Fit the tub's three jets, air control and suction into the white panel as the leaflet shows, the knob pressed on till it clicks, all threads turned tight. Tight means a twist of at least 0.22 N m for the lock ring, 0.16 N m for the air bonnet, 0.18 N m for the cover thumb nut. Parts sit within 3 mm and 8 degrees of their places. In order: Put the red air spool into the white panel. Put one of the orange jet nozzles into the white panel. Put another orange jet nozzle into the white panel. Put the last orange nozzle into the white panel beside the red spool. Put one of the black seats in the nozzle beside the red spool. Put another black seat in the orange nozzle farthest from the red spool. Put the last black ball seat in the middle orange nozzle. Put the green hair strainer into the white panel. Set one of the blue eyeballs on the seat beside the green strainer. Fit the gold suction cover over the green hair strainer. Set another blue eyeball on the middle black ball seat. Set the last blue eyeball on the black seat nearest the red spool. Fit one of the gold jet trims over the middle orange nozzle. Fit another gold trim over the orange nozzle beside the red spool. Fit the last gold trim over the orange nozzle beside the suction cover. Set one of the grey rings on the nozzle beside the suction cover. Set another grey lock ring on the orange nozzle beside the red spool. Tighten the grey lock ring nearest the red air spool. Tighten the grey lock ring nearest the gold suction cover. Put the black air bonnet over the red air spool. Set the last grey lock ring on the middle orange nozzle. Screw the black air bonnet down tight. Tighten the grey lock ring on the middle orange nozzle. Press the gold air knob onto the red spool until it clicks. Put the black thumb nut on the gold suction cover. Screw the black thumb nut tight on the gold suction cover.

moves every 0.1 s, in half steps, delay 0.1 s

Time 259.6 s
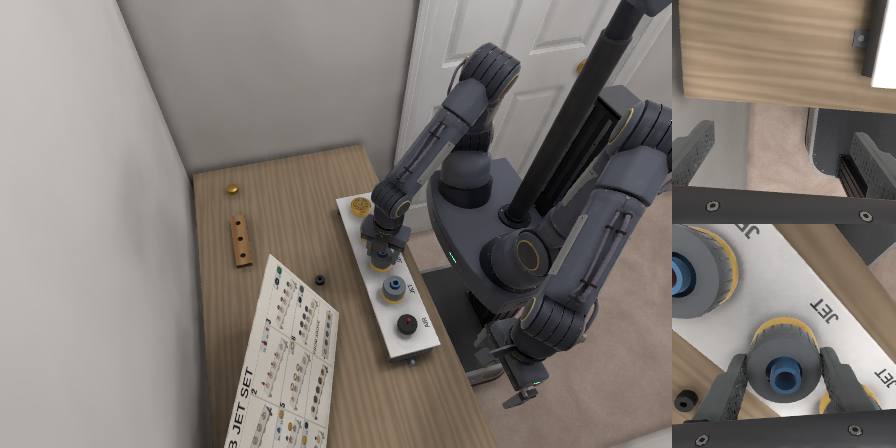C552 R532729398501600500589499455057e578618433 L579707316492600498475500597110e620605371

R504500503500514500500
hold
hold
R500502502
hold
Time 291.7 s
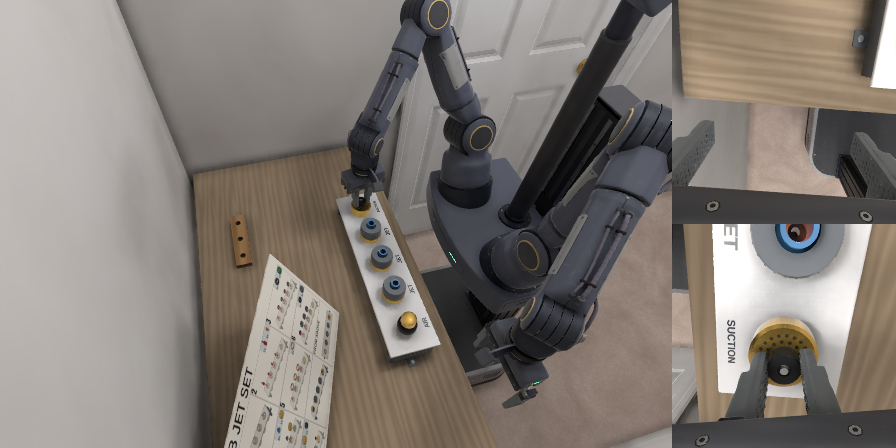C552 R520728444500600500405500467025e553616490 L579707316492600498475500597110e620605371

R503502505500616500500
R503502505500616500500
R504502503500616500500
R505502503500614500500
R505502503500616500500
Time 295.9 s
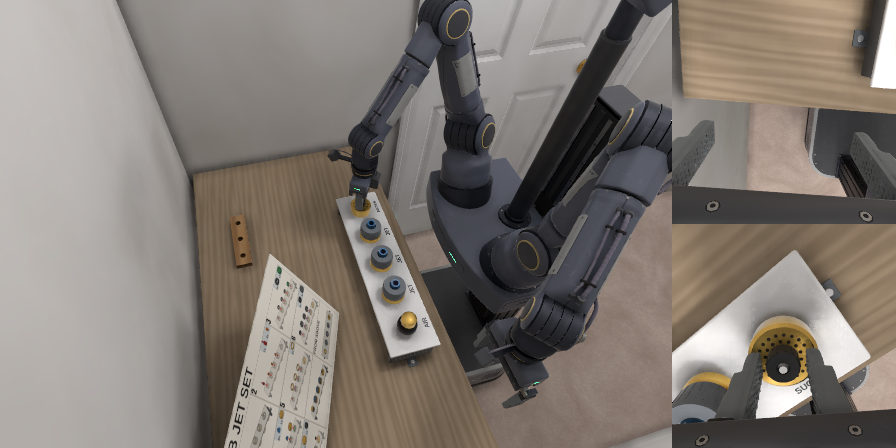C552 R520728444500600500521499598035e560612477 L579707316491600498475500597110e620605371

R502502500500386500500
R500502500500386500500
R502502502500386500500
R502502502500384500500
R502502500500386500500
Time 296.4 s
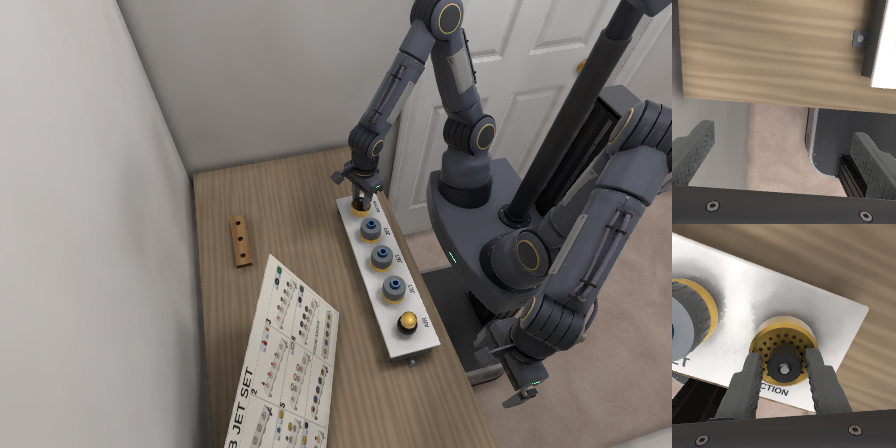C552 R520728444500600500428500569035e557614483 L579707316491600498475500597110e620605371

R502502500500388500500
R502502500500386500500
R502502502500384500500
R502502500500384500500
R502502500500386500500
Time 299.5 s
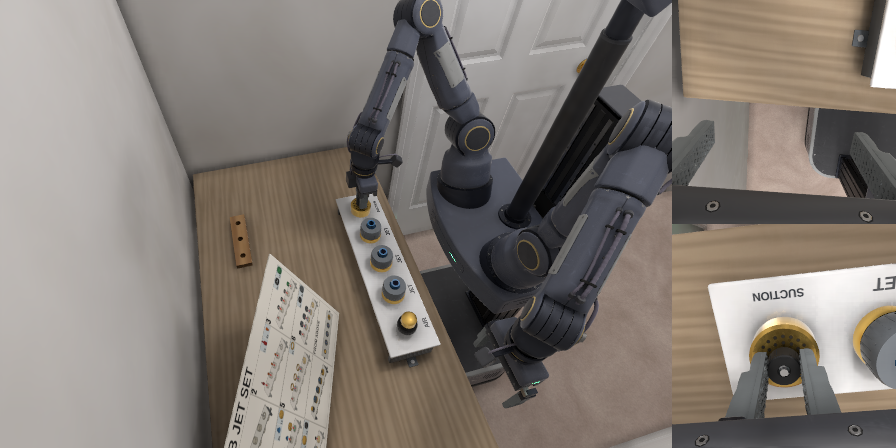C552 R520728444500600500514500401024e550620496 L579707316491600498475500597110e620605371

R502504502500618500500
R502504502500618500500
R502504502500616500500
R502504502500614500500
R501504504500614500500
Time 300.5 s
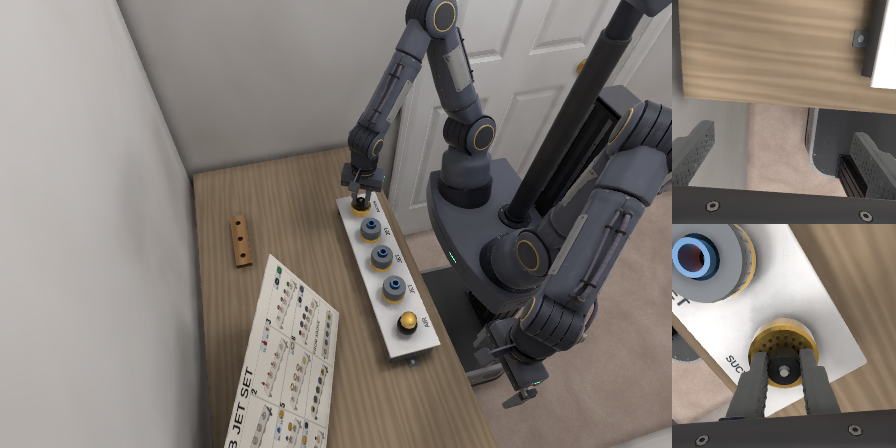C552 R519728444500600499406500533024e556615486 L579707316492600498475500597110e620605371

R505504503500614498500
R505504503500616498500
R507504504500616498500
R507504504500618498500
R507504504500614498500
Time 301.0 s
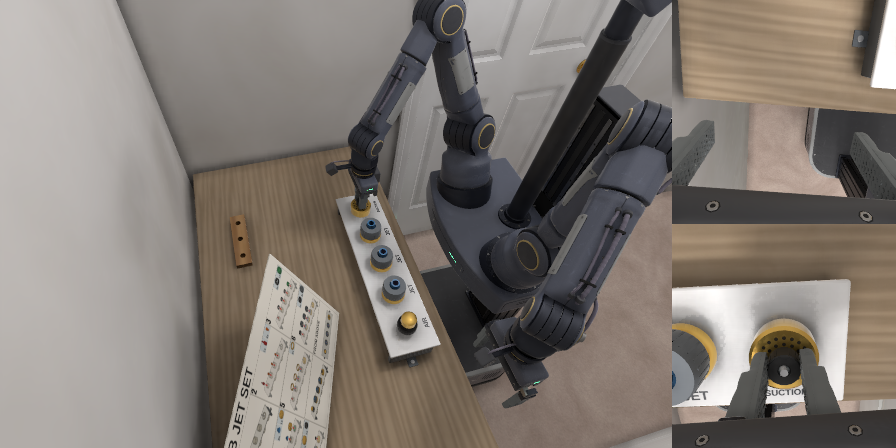C552 R519728444499600500480500598024e559613480 L579707316492600498475500597110e620605371

R508504502500614498500
R508504502498614498500
R506504501498614498500
R506504499498616498500
R506504499500616500500
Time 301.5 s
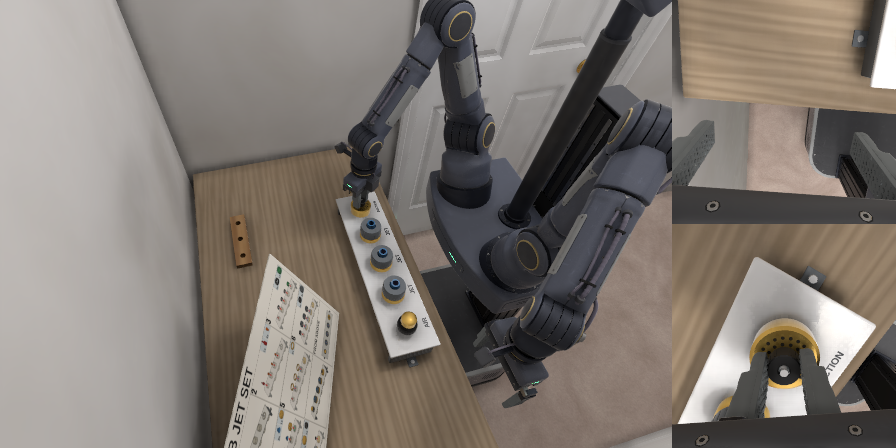C552 R519728444500600500573500568024e562611473 L579707316492600498475500597110e620605371

R506504499500616500500e521496457
R506504499500614500500
R504504499500616500500
R504504499500616500500
R504504499500614500500
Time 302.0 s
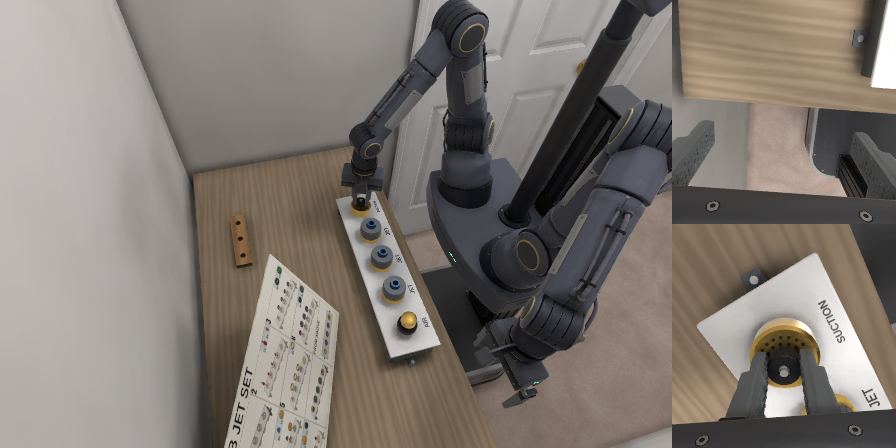C552 R520728444500600500596500472024e567610462 L579707316492600498475500597110e620605371

R502504498500608500500
R502504500500572500500e519506455
R502504500500534500511
R502504500500512500500e511504478
R502504500500506500500
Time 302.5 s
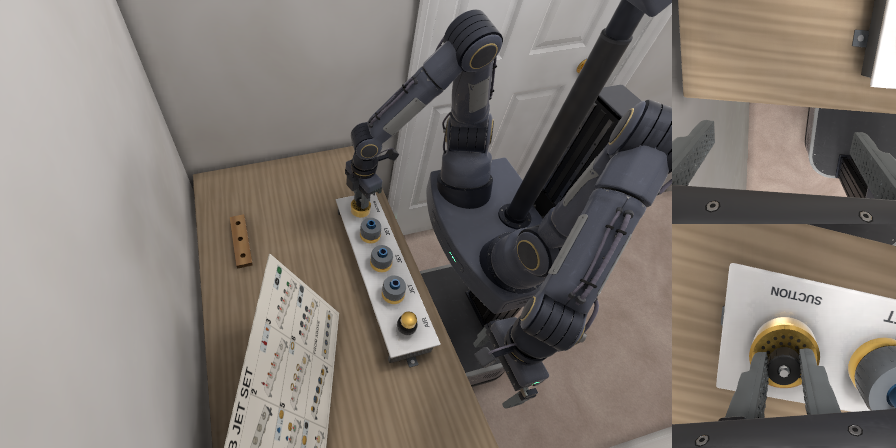C552 R520728444500600500553500415024e571612452 L579707316492600498475500597110e620605371

hold
hold
R502502502500500500500
hold
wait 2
R502502500498454500500
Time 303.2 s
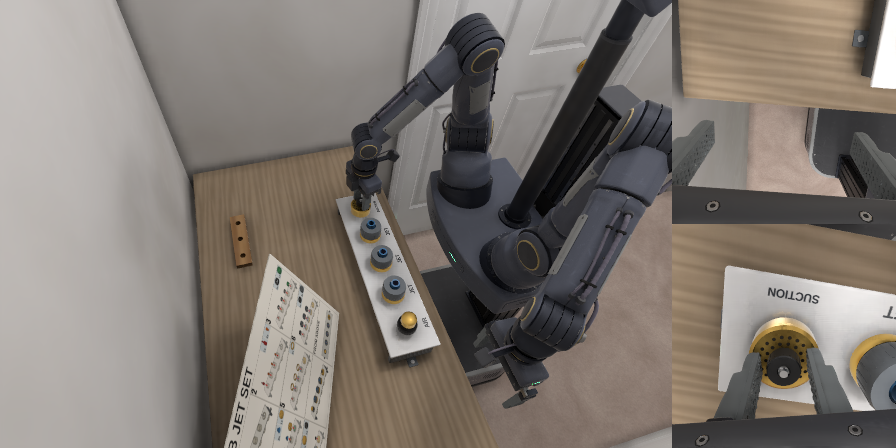C552 R520729444500600500549500413035e571612450 L579707316491600498475500597110e620605371

R502502500498408500500
R502502502500384500500
R500502502500384500500
R500502502500384500500
R500502502500386500500
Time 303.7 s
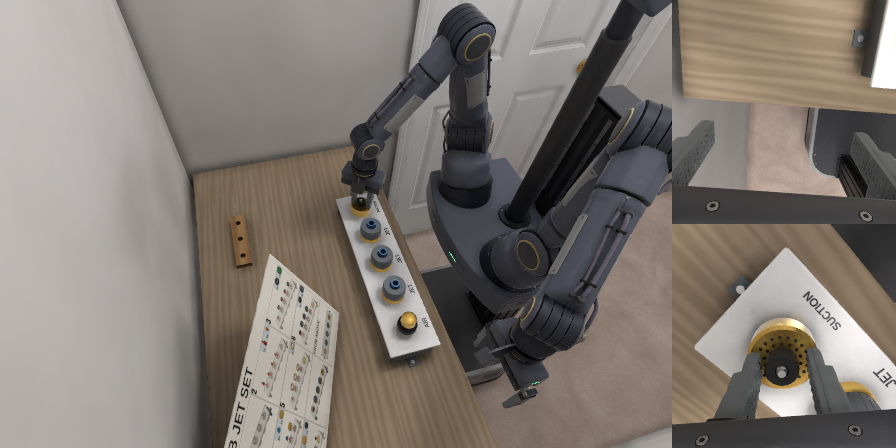C552 R520729444500600500595500468035e568611459 L579707316491600498475500597110e620605371

R502502500500384500500
R502500500498386500500
R502500502498384500500
R502502502500384500500
R502502500500384500500
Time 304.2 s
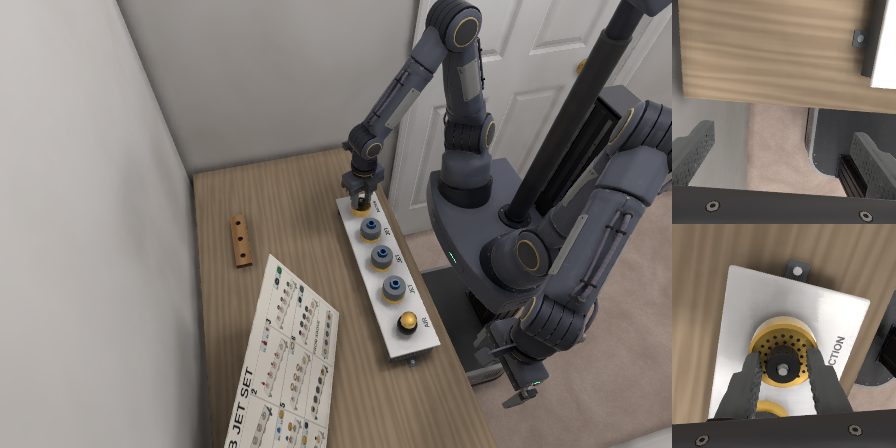C552 R520728444500600500577500564035e563611469 L579707316491600498475500597110e620605371

R502502500500384500500
R502502502500386500500
R502502502500384500500
R502502500500384500500
R502502500500386500500
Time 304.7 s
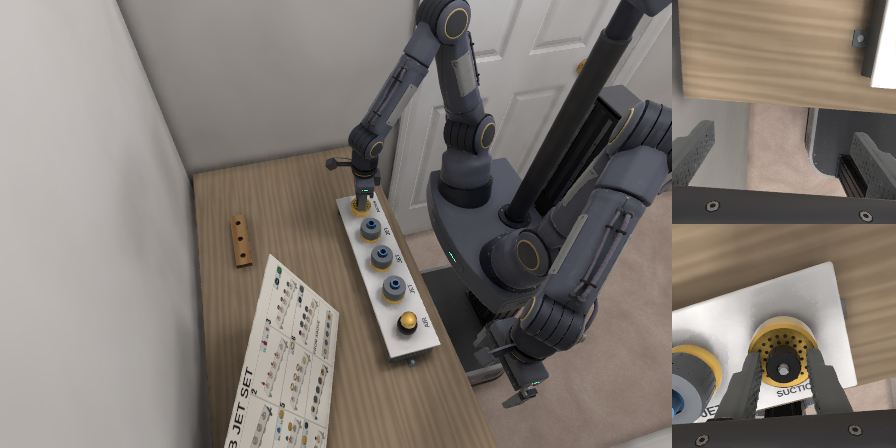C552 R520729444500600500484500599035e559612477 L579707316491600498475500597110e620605371

R502502500500384500500
R502500502500386500500
R502500502500386500500
R502502500500386500500
R502502500500386500500
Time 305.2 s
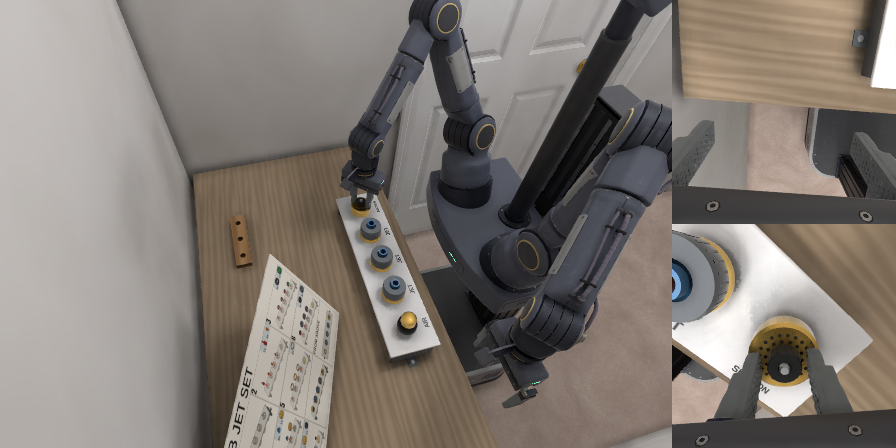C552 R520728444500600500407500538035e556614484 L579707316491600498475500597110e620605371

R502502500500384500500
R502502500500382500500
R502502500500382500500
R502502502500384500500
R502502502500384500500
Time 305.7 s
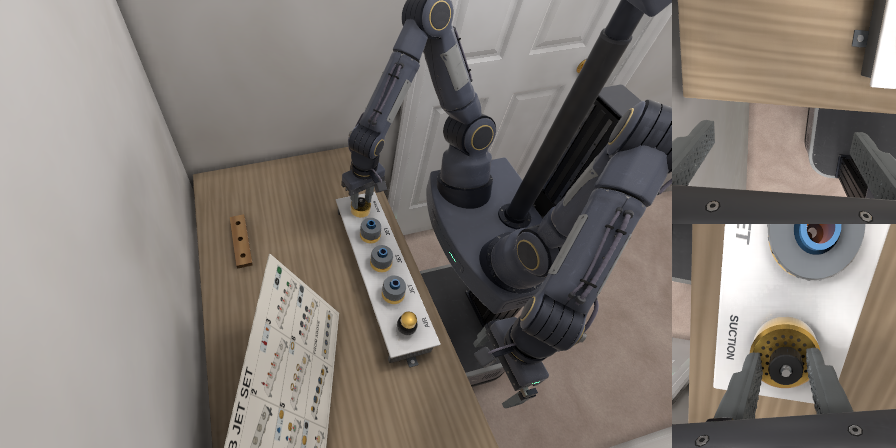C552 R520729444500600500420500440035e553616489 L579707316491600498475500597110e620605371

R502502500500386500500
R502502500500386500500
R502502500500384500500
R502502500500386500500
R502502500500384500500
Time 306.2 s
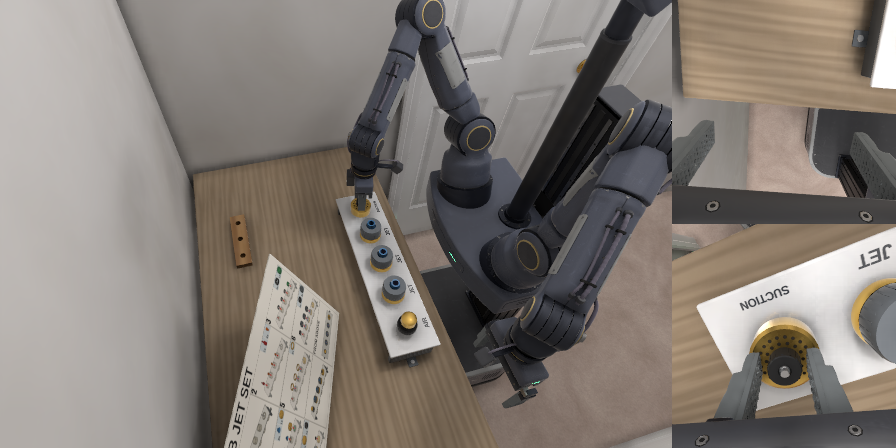C552 R520729444500600500509500400035e550619494 L579707316491600498475500597110e620605371

R502502500498392500465
R502502500500426500500
R502502500500466500500
hold
hold
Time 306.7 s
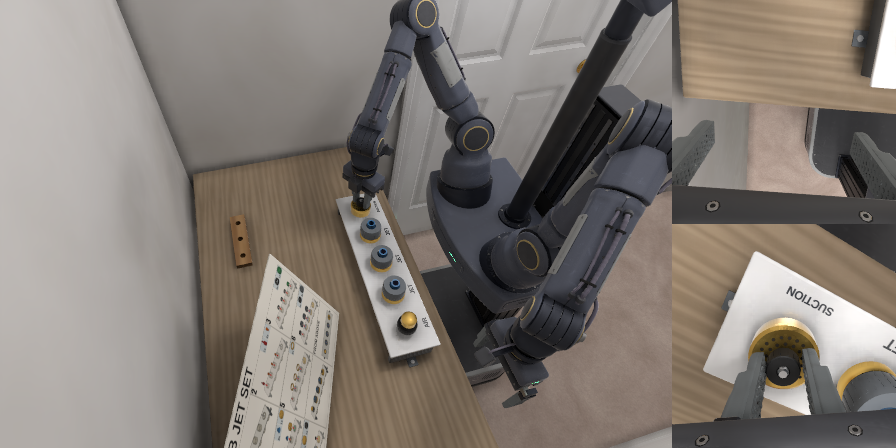C552 R520729444500600501575500434025e548622498 L579707316492600498475500597110e620605371

hold
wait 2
R502502500498546500500
R502502500498592500500
R502502500498614500500
R502502500500616500500
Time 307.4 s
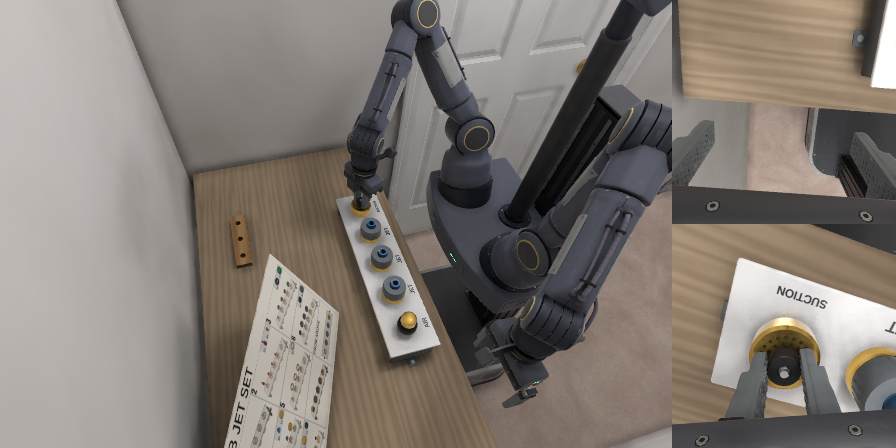C552 R520729444500600500553500415025e549621497 L579707316491600498475500597110e620605371

R502502500500616500500
R502502500500618500500
R502502502500616500500
R502502502500616500500
R502502502500616500500
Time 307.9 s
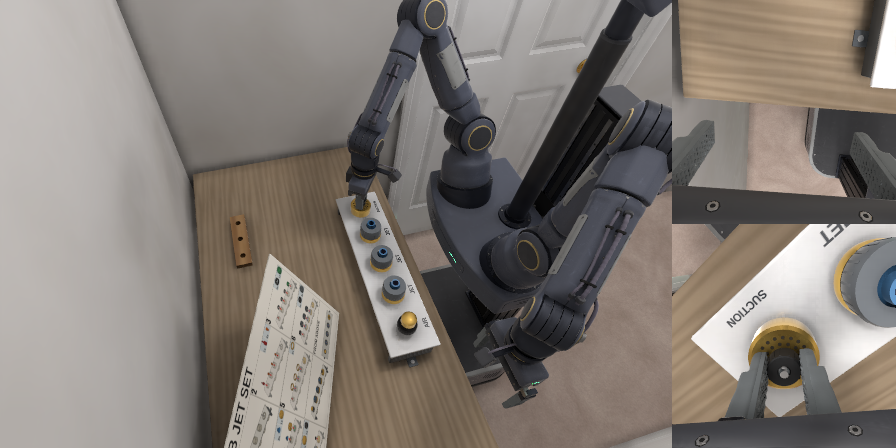C552 R520729444500600500454500411025e552618491 L579707316492600498475500597110e620605371

R502502502500616500500
R502502502500616500500
R503502505500614500500
R503502505500616502500e521486476
R503502505500614500500
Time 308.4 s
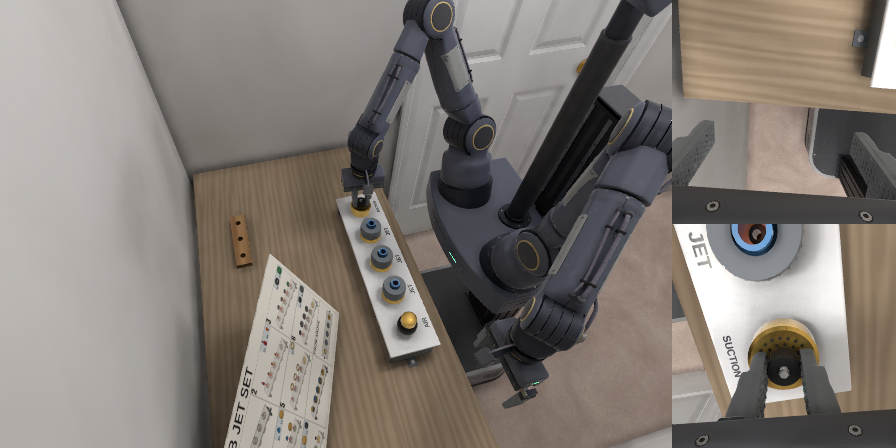C552 R520729444500600500400500493025e554615486 L579707316492600498475500597110e620605371

R505502505500616500500
R505502505502616500500
R505502503500614500500
R505502503500618498500
R505502503500618498500
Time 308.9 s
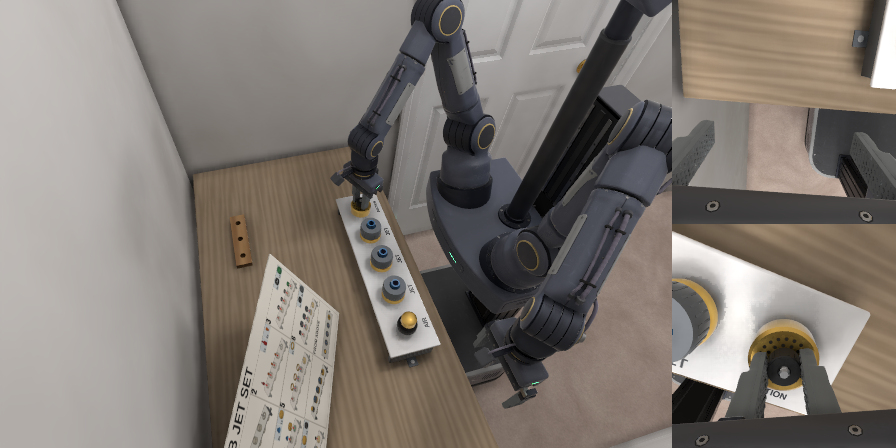C552 R519729444499600500442500581025e558613480 L579707316492600498475500597110e620605371

R507502504500616498500
R507502504500616498500
R508502502500614498500
R506502501500614498500
R506502501498614498500
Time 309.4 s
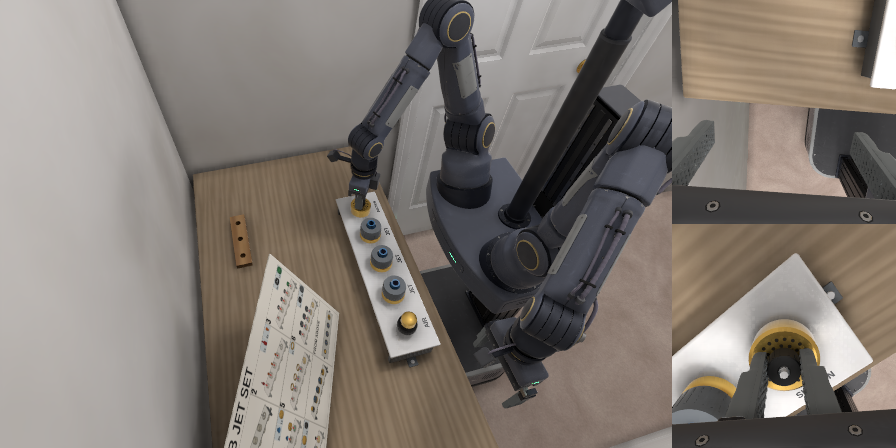C552 R519729444499600500531500595025e561611473 L579707316492600498475500597110e620605371

R506502501498616500500
R506502499500616500500
R506502499500616500500
R504502499498614500500
R504502499498614500500
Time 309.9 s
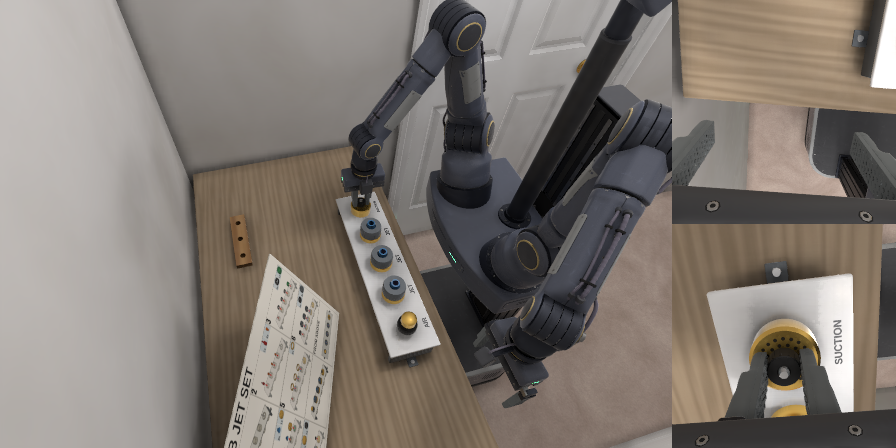C552 R520729444500600500599500512025e566611464 L579707316492600498475500597110e620605371

R504502501500618500500
R504502503500618498500
R504502501500610498500
R504502501500574500500
R504502501500534500510
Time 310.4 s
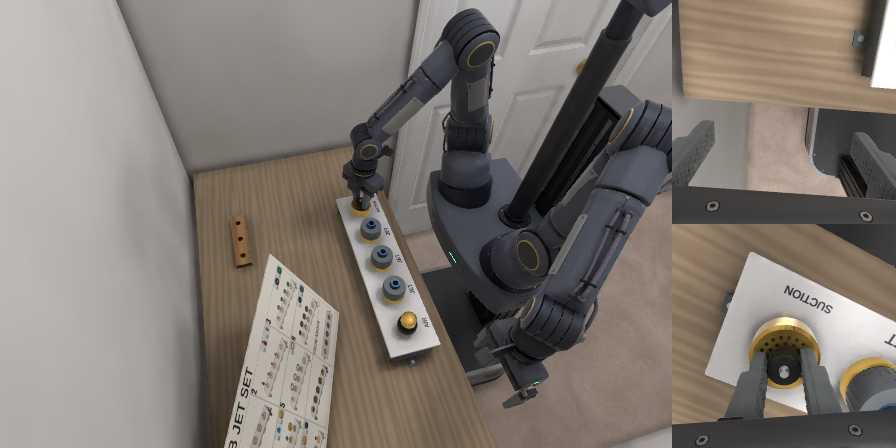C552 R520729444500600500564500423025e570612452 L579707316492600498475500597110e620605371

R504502501500516500500
R504502503500510500500
hold
hold
R506502501500502498500
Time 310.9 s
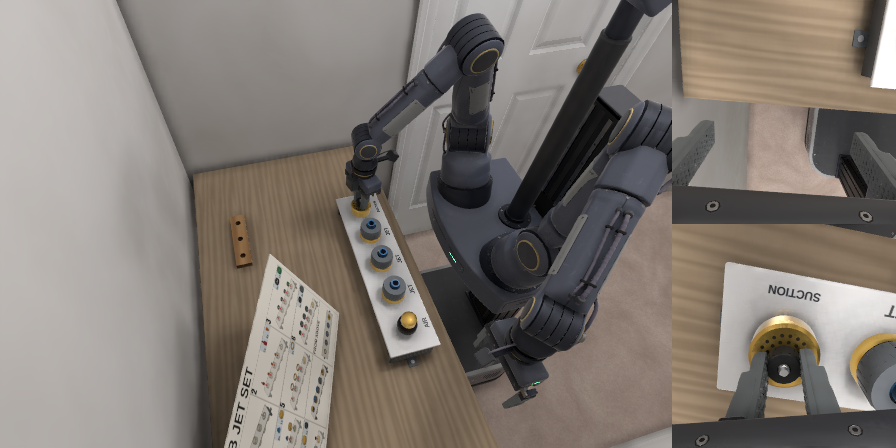C552 R520729444499600500550500414024e571612450 L579707316491600498475500597110e620605371

hold
hold
R502502502
hold
hold
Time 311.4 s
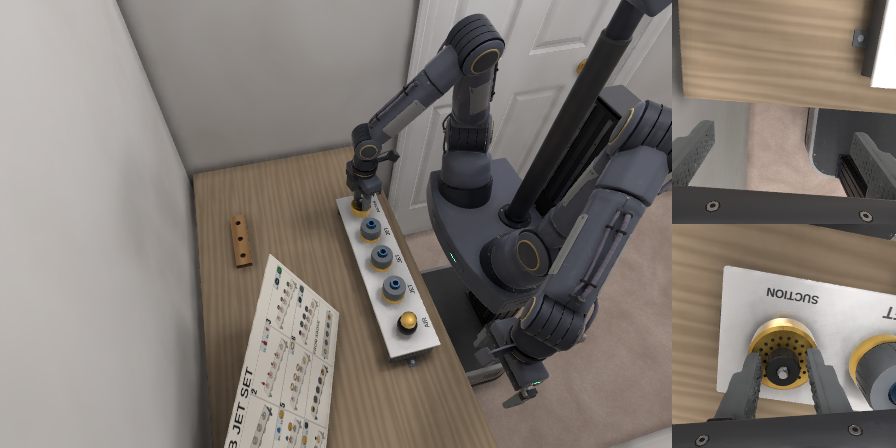C552 R520729444500600500549500413035e571612449 L579707316491600498475500597110e620605371

hold
R502486502500460500500
R502470502500420498540
R505458503502396498540
R509458506502392498540
R517460508502390498540
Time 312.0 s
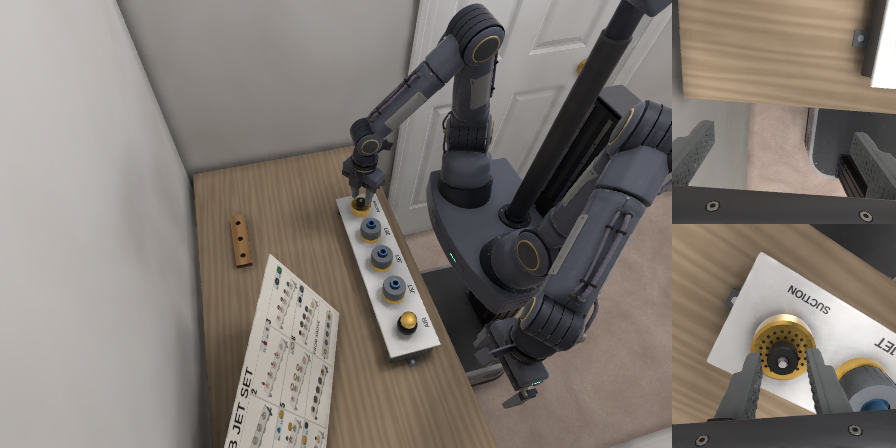C552 R520724444501600501582500443035e573610457 L579707316492600498475500597110e620605371

R522464511504390499540
R530470512504392501540
R534474515504390501535
R538478516504390501500
R538482516504390501500
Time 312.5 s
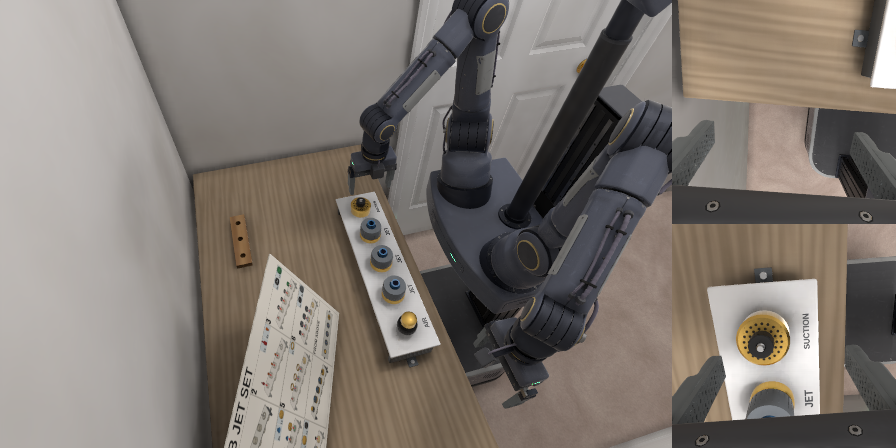C552 R526714447498600504593500537104e578606476 L579707316492600498475500597110e620605371

R540484516502392502500
R540486516502392502500
R542488515502392502500
R540488514502396502500
R538488514500416502500
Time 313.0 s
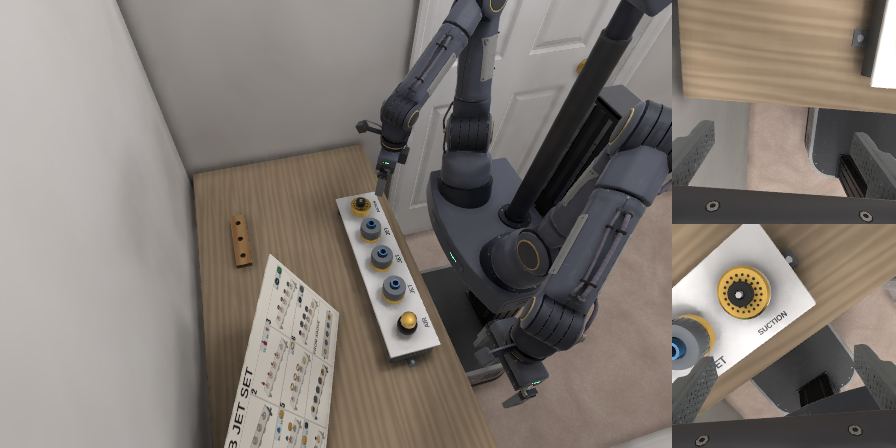C552 R536710450493600501521500598110e584608497 L579707316492600498475500597110e620605371

R536490513500440502500
R523496507500468500500
hold
hold
hold
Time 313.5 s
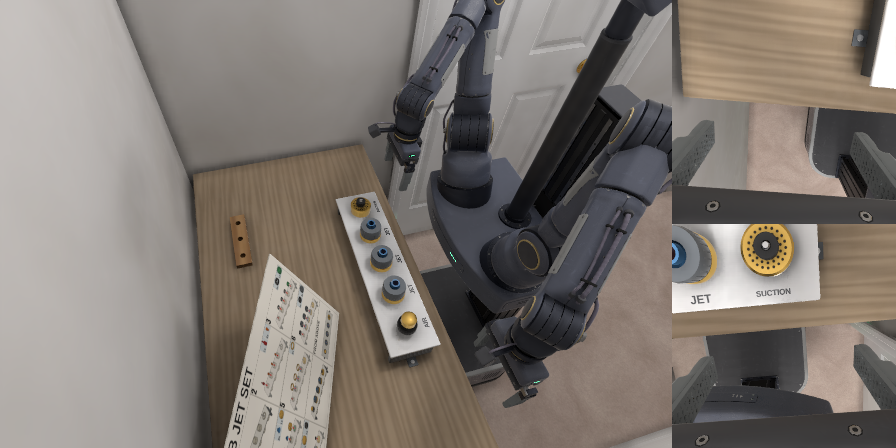C552 R543707453492600498475500597110e588611508 L579707316491600498475500597110e620605371

R502502502
hold
hold
hold
hold
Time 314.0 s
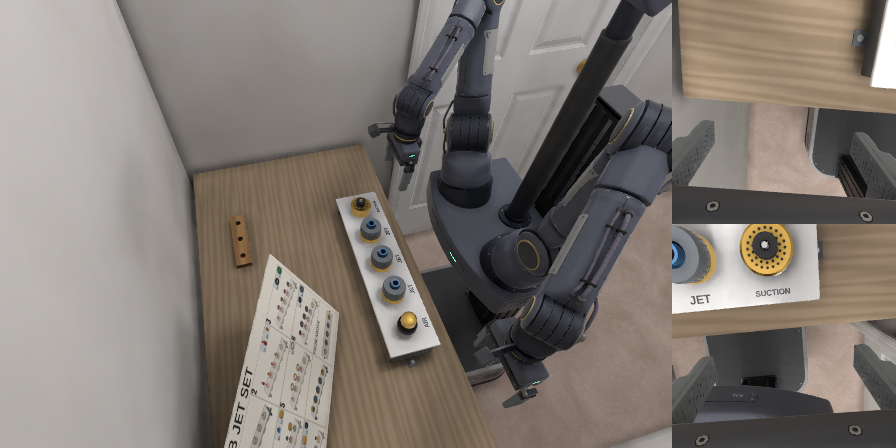C552 R543707453492600498475500597110e588611508 L579707316491600498475500597110e620605371

hold
hold
hold
hold
hold
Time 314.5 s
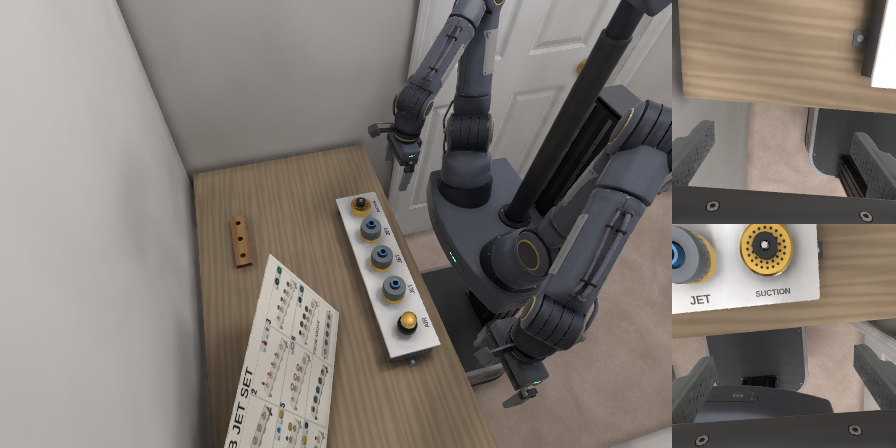C552 R543707453492600498475500597110e588611508 L579707316491600498475500597110e620605371

done
